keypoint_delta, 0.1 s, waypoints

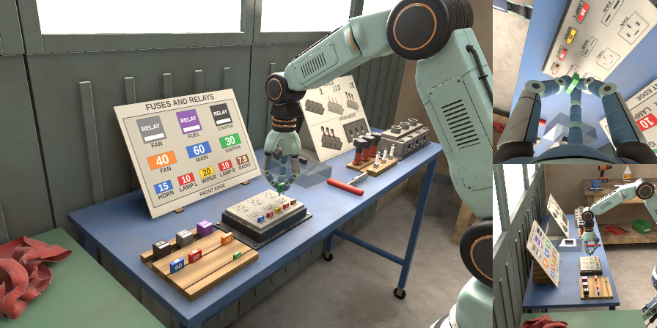R 108 415 879, 3 100 -2, -72 3 69, 3, tips 0 -14 146, 5 5 144, -5 5 144. Base. Camera 507, 2 38 92, 100 -4 0

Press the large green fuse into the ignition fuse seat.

R500509501505500494494501504t500520489i479485482m520487483
